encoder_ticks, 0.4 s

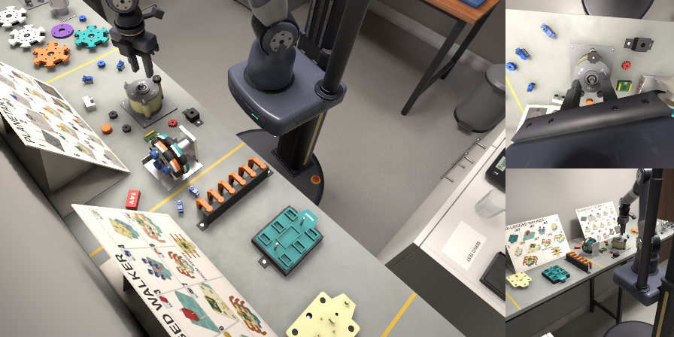R joints 20 22 100 0 57 131, 415 -129 1002, 0 -1 -100, -48 88 0, 36. Torso joints 528. Base. Camera 627 627 1669, -35 -41 -84, -81 58 6
2275,2301,3190,2044,2700,3543,36,528,0,0,2048

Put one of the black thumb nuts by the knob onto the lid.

2255,2373,3091,2047,2726,2996,36,528,0,0,2048
